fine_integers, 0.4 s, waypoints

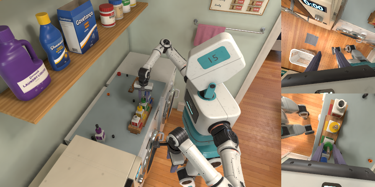R 386 -260 147, 0 0 -100, 94 -35 0, 37. L 326 278 239, 0 0 -100, 0 -100 0, 60. Base. Camera 517 631 1121, -9 -70 -71, -99 14 -1
38581,-25993,14724,-25778,-17929,-48,3707,32635,27819,23875,31414,34,28,5974,0,0,0

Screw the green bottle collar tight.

38589,-25989,14735,-25768,-17945,-42,5207,32639,27825,23878,31412,37,29,5974,1,-5,0
